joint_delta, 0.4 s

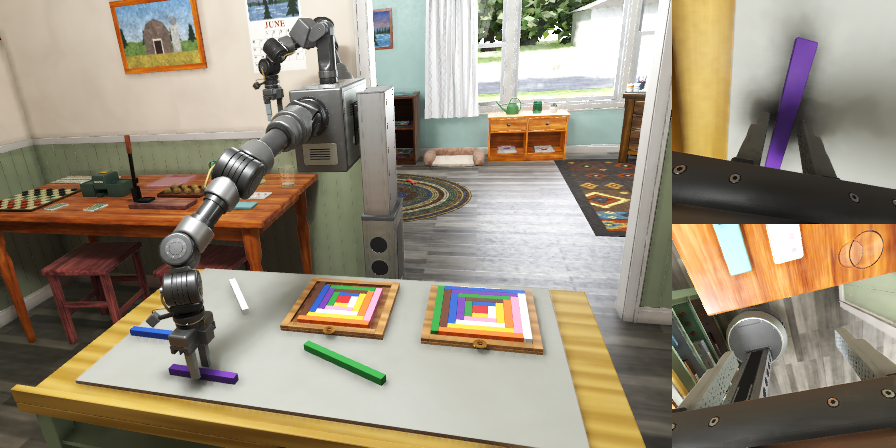R joints -24 139 38 123 -66 38 157, 414 -350 437, 0 0 -100, 0 -100 0, 110. L joints 25 84 -85 42 -38 36 -116, 155 854 39, 0 0 -100, -2 -100 0, 33. Torso joints 780. Base. Camera -449 1636 711, 28 -89 -35, -96 -27 -8

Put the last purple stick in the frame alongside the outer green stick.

L500501500502500499501478 B500500500
